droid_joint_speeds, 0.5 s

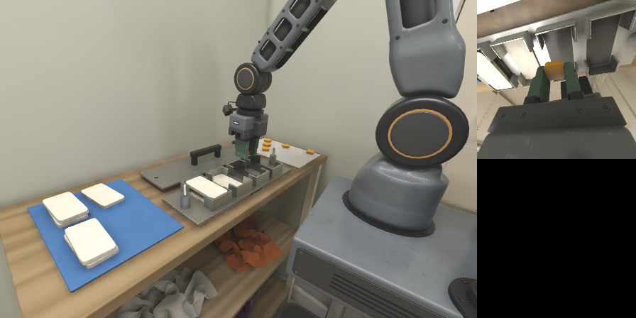R joints 1 13 130 0 37 7, 398 -9 950, 1 0 -100, -15 -99 0, 27. Torso joints 523. Base. Camera 110 482 1164, 49 -78 -38, -83 -56 7

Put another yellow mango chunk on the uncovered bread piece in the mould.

[-0.34, 0.15, -0.08, -0.02, -0.06, 0.30, 0.72, 0.000, 0.000, 0.000, 0.000]
